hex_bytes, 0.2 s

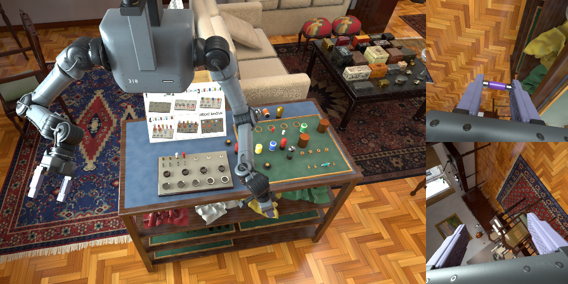R -525 825 496, -22 47 -85, 38 85 37, 94. L 243 1123 611, 35 94 3, -12 2 99, 43. Base. Camera 2030, 0 75 66, 100 0 0

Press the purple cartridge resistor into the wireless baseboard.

800800800800800800000A3282273A84B8049CC9AA800800800
